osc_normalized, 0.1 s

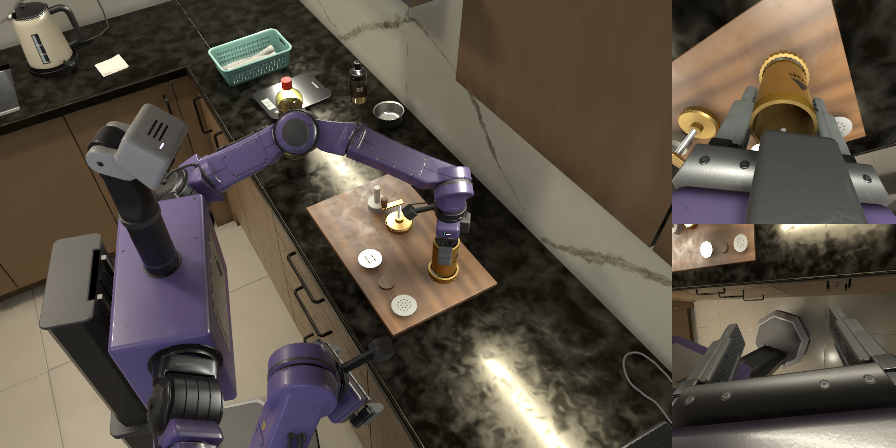R 335 -310 382, 32 39 -87, 42 -87 -24, 94. L 631 116 103, 0 1 -100, -36 -93 -1, 59. Base. Camera 288 -726 1193, 7 67 -74, 98 -18 -7

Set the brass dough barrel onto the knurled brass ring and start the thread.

[0.000, 0.000, 0.000, 0.000, 0.000, 0.000, -1.00, 0.001, -0.003, -0.016, 0.000, 0.000, 0.000, -0.05, 0.000, 0.000, 0.000]
